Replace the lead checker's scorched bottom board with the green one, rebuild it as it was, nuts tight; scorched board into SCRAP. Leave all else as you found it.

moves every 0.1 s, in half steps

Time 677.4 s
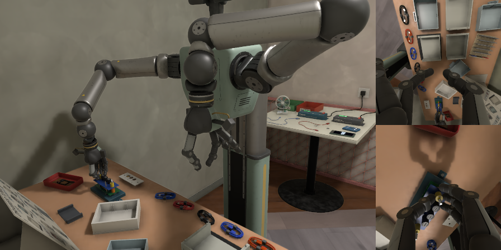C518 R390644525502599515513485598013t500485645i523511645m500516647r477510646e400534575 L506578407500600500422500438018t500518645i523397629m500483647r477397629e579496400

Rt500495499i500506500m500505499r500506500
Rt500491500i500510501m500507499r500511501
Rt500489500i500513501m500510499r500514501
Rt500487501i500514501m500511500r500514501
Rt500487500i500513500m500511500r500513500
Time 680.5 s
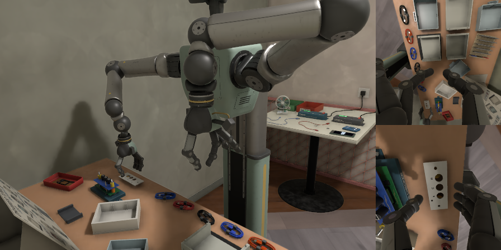C518 R422648539502600502569497572064t500458645i523540646m500540647r477540647e405537599 L506578407500600500422500438018t500518645i523397629m500483647r477397629e579496400

R501512502
R499526503
R499534503
R501532502
R503526503
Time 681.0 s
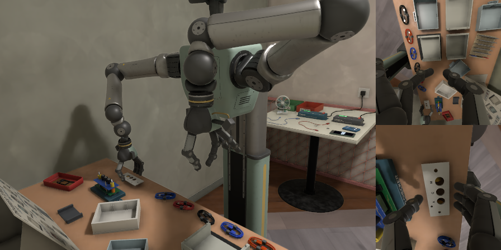C518 R422653539502600502569497572064t500458645i523540646m500540647r477540647e405541597 L506578407500600500422500438018t500518645i523397629m500483647r477397629e579496400

R503518501
hold
R500502500
hold
hold
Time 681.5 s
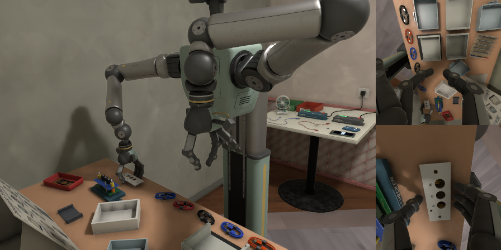C518 R422657539502600502569497572063t500458645i523540646m500540647r477540647e405542596 L506578407500600500422500438018t500518645i523397629m500483647r477397629e579496400

Rt500502500i500498500m500498500r500498500
Rt500505500i500495500m500495500r500495500
Rt500509500i500491500m500491500r500491500
Rt500505500i500495500m500495500r500495500
Rt500505500i500495500m500495500r500495500
Rt500502500i500500501m500499500r500499500
Rt500504499i500499500m500498500r500498500
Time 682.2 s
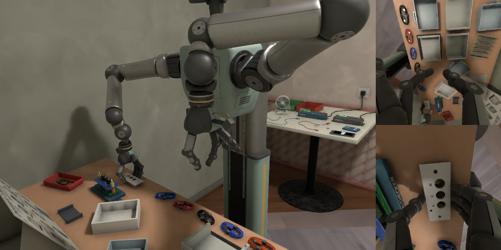C518 R422657539502600502569497572050t500465645i523533647m500533647r477533647e405542597 L506578407500600500422500438018t500518645i523397629m500483647r477397629e579496400

Rt500506499i500498500m500498500r500498500
R501496502
R501488502i500497499m500496499r500496499
R503478501i500496499
R503474501t500505499
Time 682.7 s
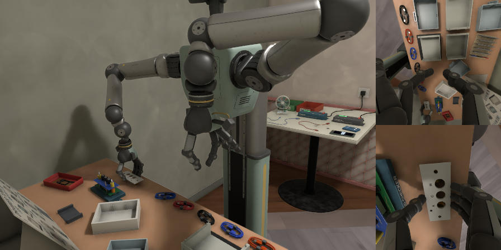C518 R422654539502600502569497572049t500466645i523532646m500532646r477532646e405541597 L506578407500600500422500438018t500518645i523397629m500483647r477397629e579496400

R503472501t500506499i500497500
R501458502
R499440498
R499424496e502464510
R492416490e499458503
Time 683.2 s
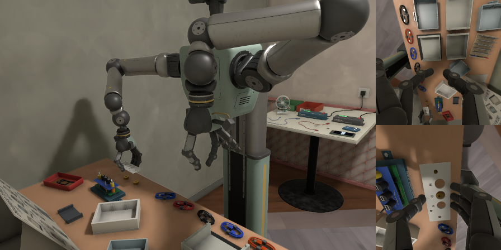C518 R422639539502600502569497573049t500465645i523532647m500532646r477532646e406535601 L506578407500600500422500438018t500518645i523397629m500483647r477397629e579496400

R471426470e494462485
R453448451e488472457
R442474439
R436492433
R436506435
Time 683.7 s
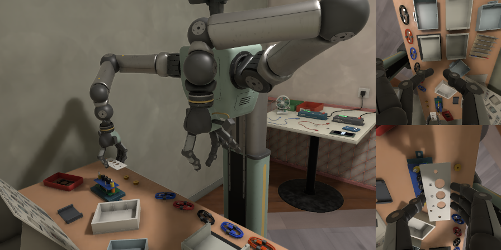C518 R407630524503600502569497572049t500465645i523532647m500532646r477532646e403528591 L506578407500600500422500438018t500518645i523397629m500483647r477397629e579496400

R443518441501500502500
R464528462
R486534486
R497522499
R501506504
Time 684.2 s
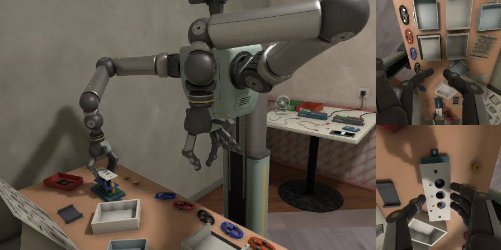C518 R400636517502600503569497572049t500465645i523532647m500532646r477532646e401531580 L506578407500600500422500438018t500518645i523397629m500483647r477397629e579496400

hold
hold
R502506499
R504514499
R504514499501498502500
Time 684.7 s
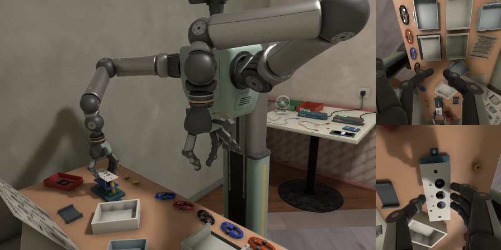C518 R400638517502600503569497572049t500465645i523532647m500532646r477532646e401532580 L506578407500600500422500438018t500518645i523397629m500483647r477397629e579496400

R501510502e498500490
R501512502e498502490
R501514502e499508492
R503516501e498508490
R503512501
